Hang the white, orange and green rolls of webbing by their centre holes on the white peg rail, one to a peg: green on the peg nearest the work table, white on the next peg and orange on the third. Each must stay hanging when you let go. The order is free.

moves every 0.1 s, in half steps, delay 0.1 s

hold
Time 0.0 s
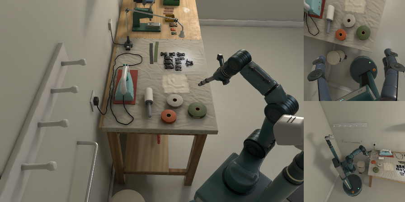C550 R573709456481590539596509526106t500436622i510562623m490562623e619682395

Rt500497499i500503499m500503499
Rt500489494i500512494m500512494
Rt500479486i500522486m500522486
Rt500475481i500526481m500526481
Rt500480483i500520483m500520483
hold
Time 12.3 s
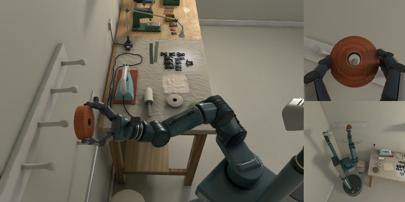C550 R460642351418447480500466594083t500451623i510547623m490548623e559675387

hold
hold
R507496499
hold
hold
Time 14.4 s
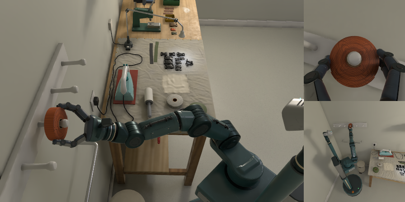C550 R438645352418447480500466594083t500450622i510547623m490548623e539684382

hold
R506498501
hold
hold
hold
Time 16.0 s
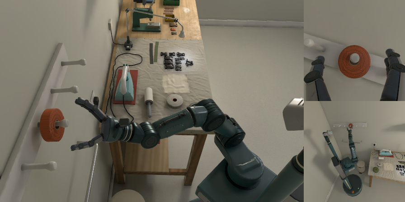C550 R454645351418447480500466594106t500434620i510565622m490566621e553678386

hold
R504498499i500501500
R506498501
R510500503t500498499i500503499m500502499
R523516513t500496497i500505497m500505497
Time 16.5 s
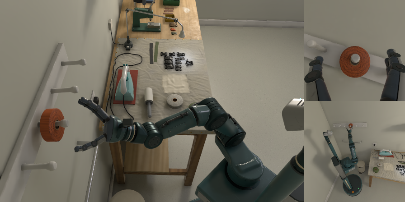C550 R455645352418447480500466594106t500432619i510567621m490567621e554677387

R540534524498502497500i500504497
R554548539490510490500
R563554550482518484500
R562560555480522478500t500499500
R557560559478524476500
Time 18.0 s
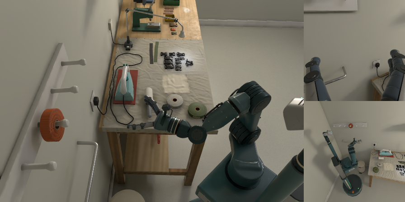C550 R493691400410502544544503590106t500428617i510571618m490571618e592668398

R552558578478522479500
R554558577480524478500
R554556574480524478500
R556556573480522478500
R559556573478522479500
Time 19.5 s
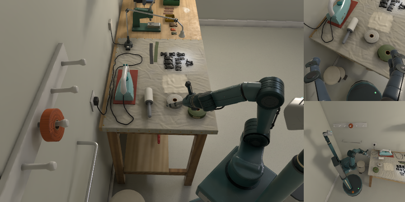C550 R544742457471574560591501542106t500428617i510571618m490571618e605667403

R569568555495508494500
R570570552
R567572549499500498500
R563574550
R560578549500500500500
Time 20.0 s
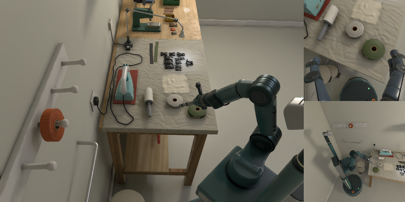C550 R560759470474576559591500540106t500428617i510571618m490571618e603673410

R557580549e511564532
R553582550e510566541
R543586550e502566554
R533586548e497564561
R520574535e494550553
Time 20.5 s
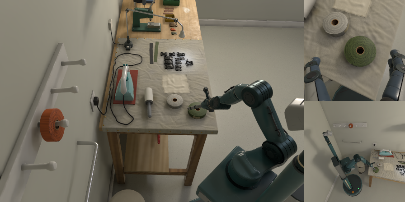C550 R573782483474576559592500540106t500428617i510571618m490571618e604691423

R509556521e489538544
R499528508
R498508501
hold
hold
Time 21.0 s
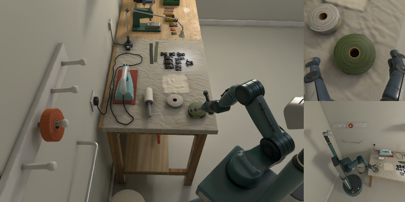C550 R574790486474576559591500540106t500428617i510571618m490571618e603696429

hold
hold
R497498500
R494498499
hold
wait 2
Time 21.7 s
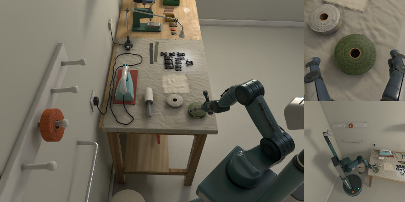C550 R574789486474576559591500540106t500428617i510571618m490571618e603696429

R496514508
R494530518e484524531
R494538518e478524540
R494540512e480528536
R497538505
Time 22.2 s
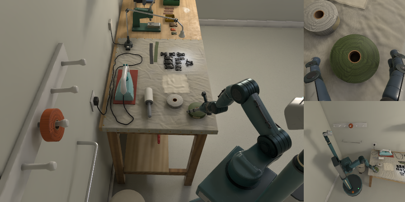C550 R572798490474576559591500541106t500428617i510571618m490571618e599701436

R498530501
R502516499
R500504497
hold
hold
Rt500505503i500496503m500495503
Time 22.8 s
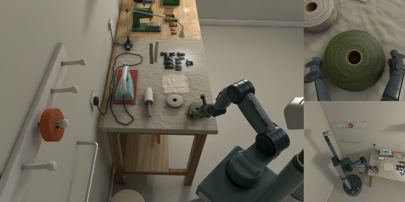C550 R572801490474576559591500540106t500428617i510571618m490571618e598705438

hold
Rt500505503i500495503m500495503
Rt500504502i500494503m500495503
Rt500503502i500494502m500495502
Rt500503502i500494502m500495502
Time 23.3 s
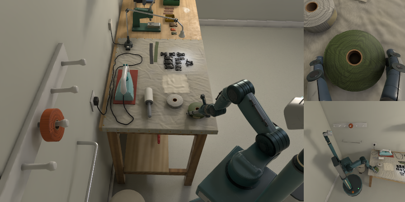C550 R572801490474576559591500540106t500435621i510563623m490563623e598705438

Rt500503501m500495501
Rt500504500i500494500m500494500
Rt500499500m500501500
Rt500504502i500497501m500497501
Rt500517506i500490504m500488504
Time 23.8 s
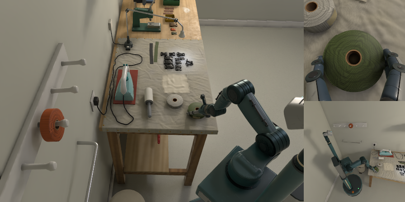C550 R572801490473576559591500540106t500436622i510559623m490559623e598705438

Rt500530506i500481505m500478504
R500490500t500530505i500476505m500478504
R500474500t500530505i500475504m500477504
R500456500t500528505i500474504m500476504
R500440497m500475504
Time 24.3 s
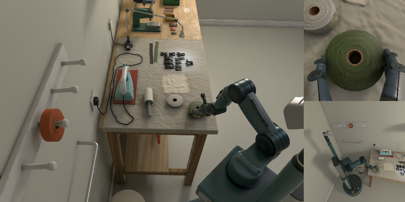C550 R573795490474576559591500540104t500440623i510559623m490559624e599700436

R500440497
R500452497
R499470498
R499486498
hold
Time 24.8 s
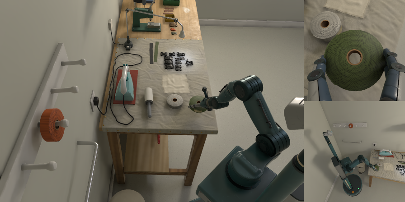C550 R572786490474576559591500540104t500440623i510559623m490559623e601692432

hold
hold
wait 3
R498472494502498506500
R491442489506494511500e519464472
R483418478508490517500e519446467
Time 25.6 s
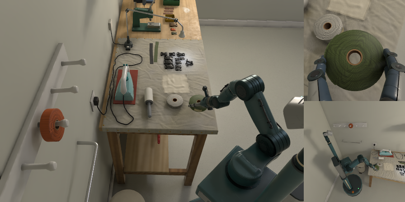C550 R572780489470574560591503542104t500440623i510559623m490559623e603689429

R469408468510488522500
R458404464512488524500
R455406459513488523500
R451410455512488521500
R448414454510488522500
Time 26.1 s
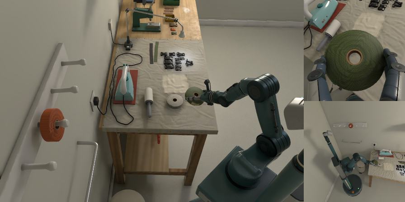C550 R560753478448558563583517554104t500440623i510559623m490559623e608676415

R445416454512488524500
R444416455512488524500
R443418454510488522500t500527505i500474504m500474504
R441420452512488524500
R441420452512488524500
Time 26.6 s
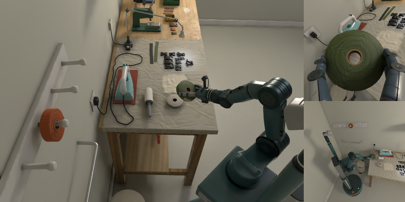C550 R546733467432540562573527563104t500440623i510559623m490559623e612670403

R441420452512486524500
R438422452512486521500
R437424450513488523500
R437424450512488524500
R436424452512488524500
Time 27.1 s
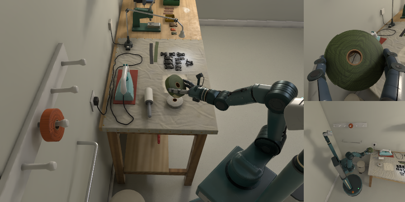C550 R530712454419518556559533574104t500440623i510559623m490559623e614668397

R434426453510488522500
R434426453510488522500
R434426453512488524500
R434426453512488524500
R433428451513488523500
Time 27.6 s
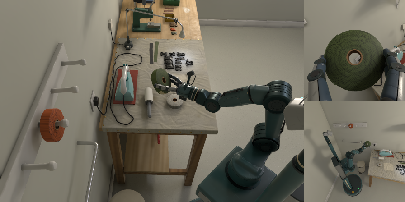C550 R512692441412495548543536583104t500440623i510559623m490559623e610668398

R433428451513488523500
R431430452512486524500
R430430454512486524500
R428430455512488524500
R428430455512488524500
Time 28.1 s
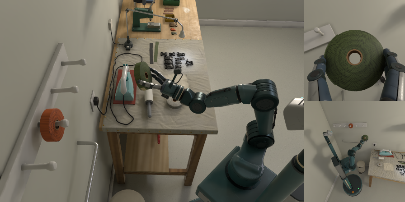C550 R493673429411472536525534590104t500440623i510559623m490559623e597669401

R428430455513488523500t500526505m500473504
R428432458513488523500
R425432460512488524500
R422434463510488522500
R421436466508490517500e414530502
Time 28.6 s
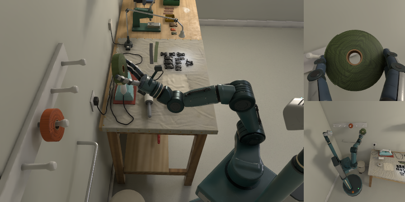C550 R472654417416450522509528596104t500440623i510559624m490559623e577673403

R423440472506494513500
R438452480
R453468489
R478482497
R497492500
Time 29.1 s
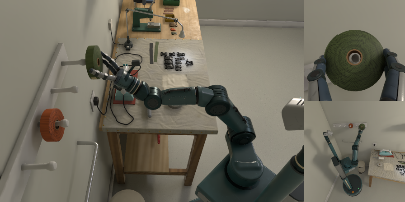C550 R456644413419445519504526596104t500440623i510559624m490559623e561679403

hold
hold
hold
hold
R504498502
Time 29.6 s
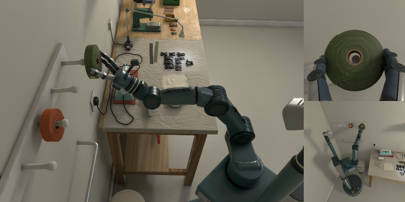C550 R456644413419445519504526596104t500440623i510559624m490559623e561679402

R508498504
hold
hold
hold
hold
R492498499
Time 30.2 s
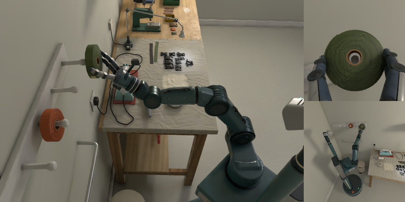C550 R457644413419445519505526596104t500440623i510559624m490559623e561679403

R483500498
R480502501t500525505i500473504m500472504
R480500501
R480500501
R478500502
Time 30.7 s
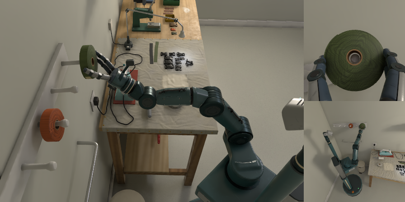C550 R451644413419445519504526596104t500440623i510559624m490559624e555681403

R474500500
R472500500
R472500500
R472502500
R472504500
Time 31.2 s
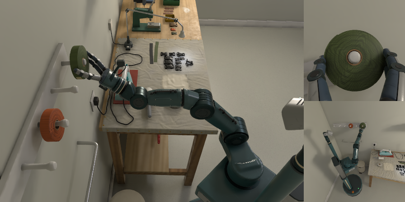C550 R443645414418445519504526596104t500440623i510558624m490559624e546684402

R477508500
R488506502
R500500500
hold
hold
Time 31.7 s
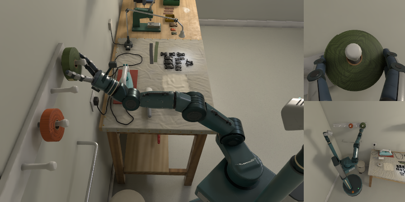C550 R438647414419445519504526596104t500440623i510558624m490559624e542686402

hold
hold
hold
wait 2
R507498499t500512503i500487503m500486503
Rt500499500i500500501m500500501
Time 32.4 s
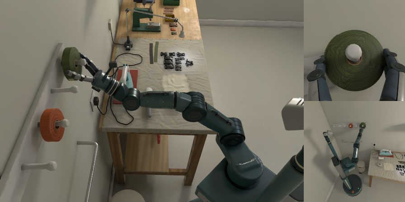C550 R438647413418445519504526596105t500439623i510558624m490559624e542686402

Rt500499500i500502500m500502500
R508498501t500498500i500503500m500503500
R524496498t500498499i500503499m500503499
R544494498t500493496i500508496m500508496
R566492499t500492495i500509495m500509495
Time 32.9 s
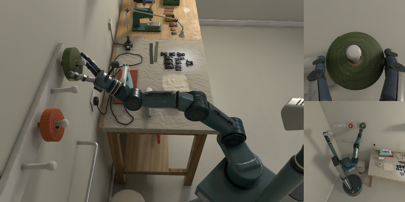C550 R443647413419445519505526596106t500434621i510564622m490564622e547684402

R576490498
R566492499
R544494498t500498499
R522498498i500501499
hold
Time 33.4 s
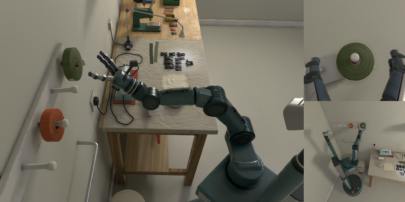C550 R456645413419445519504526596106t500427617i510571618m490572618e560679403

hold
R504498499
R510500500t500506503i500496502m500495503
R529512505i500496503m500494504
R553526512499502496500t500505503m500495503
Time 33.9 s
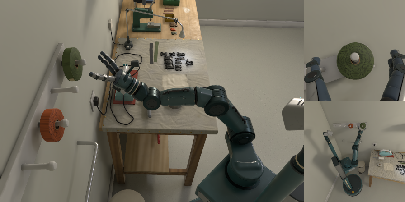C550 R458647413418445519504526596106t500431619i510569619m490569620e562678403

R571544525496506488500t500499500i500501500m500498501
R578558537492508481500t500506503i500495502m500493503
R576568544488510476500t500501500i500498501m500499500
R572572548488512476500t500501500i500498501
R568574550490512475500
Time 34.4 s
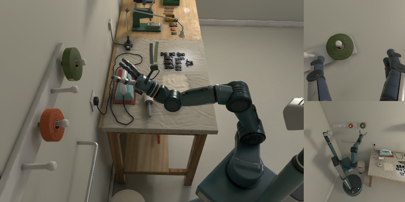C550 R477663423413461529517531594106t500434621i510566621m490564622e583673403

R567574552490512475500m500502499
R564574551487512474500
R561574554487512474500
R559576555490512475500
R558578556490512475500
